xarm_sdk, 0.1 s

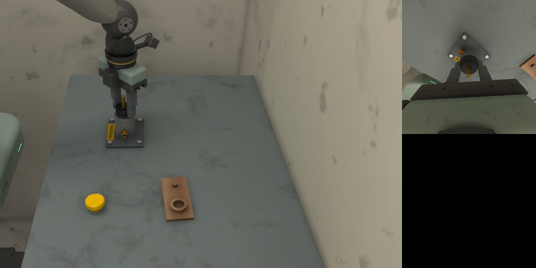R 415 82 80, 0 1 -100, 71 -71 0, 39. Base. Camera 485 -790 684, 11 78 -61, 99 -8 6
arm.set_servo_cartesian([415.2, 81.9, 80.4, -179.9, -0.4, 45.1])
arm.set_gripper_position(300)
base.move(0.0, 0.0, 0.0)

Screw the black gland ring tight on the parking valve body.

arm.set_servo_cartesian([415.4, 80.5, 80.5, -179.9, -0.4, 41.2])
arm.set_gripper_position(255)
base.move(0.0, -0.1, 0.0)
